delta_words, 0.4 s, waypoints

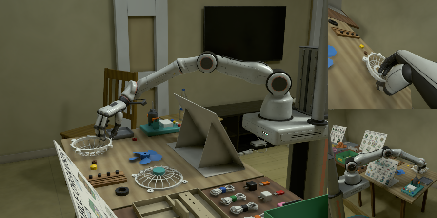R -293 575 1631, -21 96 -20, -68 -29 -67, 32, tips 21 40 176, 33 93 178, 9 93 178, -14 57 94, -30 56 85. Base. Camera 631, 0 26 97, 100 1 0

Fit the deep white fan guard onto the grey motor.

R down 9 near 1 open 1t500500501i500500500m500500500r500500500l500501500 B500500500
